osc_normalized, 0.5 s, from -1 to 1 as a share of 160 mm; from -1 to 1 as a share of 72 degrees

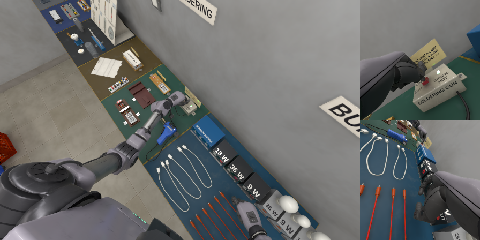R 220 -290 93, 4 3 -100, 77 63 5, 10, tips 15 29 109, 22 64 110, 5 44 74, -11 40 66, -27 38 59. L 614 239 64, 47 -17 -86, -81 29 -50, 0, tips 41 -76 97, 21 -49 124, 5 -40 64, -11 -37 58, -27 -36 54. Base. Camera 208 29 885, 31 19 -93, 52 -85 0

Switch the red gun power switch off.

[0.000, 0.000, 0.000, 0.000, 0.000, 0.000, 0.80, 0.000, 0.000, 0.000, 0.000, 0.000, 0.000, 0.000, 0.000, 0.000, 0.000, 0.000, 0.000, 0.000, 0.000, 0.000, -0.088, 0.033, -0.022, 0.000, 0.000, 0.000, 1.00, 0.000, 0.000, 0.000, 0.000, 0.000, 0.000, 0.000, 0.000, 0.000, 0.000, 0.000, 0.000, 0.000, 0.000, 0.000, 0.000, 0.000, 0.000]
